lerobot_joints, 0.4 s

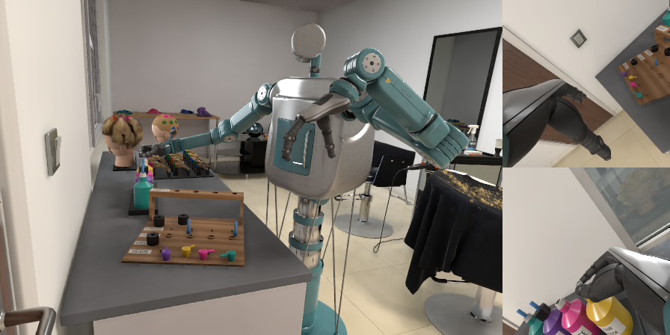R joints 15 50 5 47 142 -56 -17, 507 -530 158, 52 85 -12, 85 -52 -2, 1, tips 16 35 125, 17 57 126, 7 44 63. L joints 40 69 -4 117 76 -91 14, 438 381 339, 0 0 -100, -97 26 0, 96, tips 15 12 123, 21 -106 124, 4 -106 125. Torso joints 365. Base. Camera 976 883 476, -58 -78 -24, -81 59 6
{"right_j1.pos": 15.0, "right_j2.pos": 49.8, "right_j3.pos": 4.5, "right_j4.pos": 47.4, "right_j5.pos": 141.9, "right_j6.pos": -56.0, "right_j7.pos": -17.0, "right_grip.pos": 1, "right_thumb_x.pos": 15.7, "right_thumb_y.pos": 35.2, "right_thumb_z.pos": 124.5, "right_index_x.pos": 16.6, "right_index_y.pos": 57.2, "right_index_z.pos": 125.9, "right_middle_x.pos": 6.7, "right_middle_y.pos": 44.5, "right_middle_z.pos": 62.9, "left_j1.pos": 39.6, "left_j2.pos": 68.5, "left_j3.pos": -3.8, "left_j4.pos": 116.6, "left_j5.pos": 76.5, "left_j6.pos": -91.1, "left_j7.pos": 14.5, "left_grip.pos": 100, "left_thumb_x.pos": 15.2, "left_thumb_y.pos": 12.0, "left_thumb_z.pos": 123.1, "left_index_x.pos": 21.2, "left_index_y.pos": -105.6, "left_index_z.pos": 124.2, "left_middle_x.pos": 4.1, "left_middle_y.pos": -106.2, "left_middle_z.pos": 125.3, "t1.pos": 364.8, "forward.pos": 0.0, "left.pos": 0.0, "turn_left.pos": 0.0}

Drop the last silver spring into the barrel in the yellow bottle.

{"right_j1.pos": 15.5, "right_j2.pos": 49.4, "right_j3.pos": 4.3, "right_j4.pos": 46.4, "right_j5.pos": 141.6, "right_j6.pos": -56.4, "right_j7.pos": -17.5, "right_grip.pos": 0, "right_thumb_x.pos": 18.6, "right_thumb_y.pos": 46.2, "right_thumb_z.pos": 120.5, "right_index_x.pos": 18.0, "right_index_y.pos": 46.4, "right_index_z.pos": 122.3, "right_middle_x.pos": 6.7, "right_middle_y.pos": 45.4, "right_middle_z.pos": 62.9, "left_j1.pos": 39.6, "left_j2.pos": 68.5, "left_j3.pos": -3.8, "left_j4.pos": 116.6, "left_j5.pos": 76.5, "left_j6.pos": -91.1, "left_j7.pos": 14.4, "left_grip.pos": 100, "left_thumb_x.pos": 15.2, "left_thumb_y.pos": 11.9, "left_thumb_z.pos": 123.1, "left_index_x.pos": 21.2, "left_index_y.pos": -105.6, "left_index_z.pos": 124.3, "left_middle_x.pos": 4.1, "left_middle_y.pos": -106.1, "left_middle_z.pos": 125.3, "t1.pos": 364.8, "forward.pos": 0.0, "left.pos": 0.0, "turn_left.pos": 0.0}
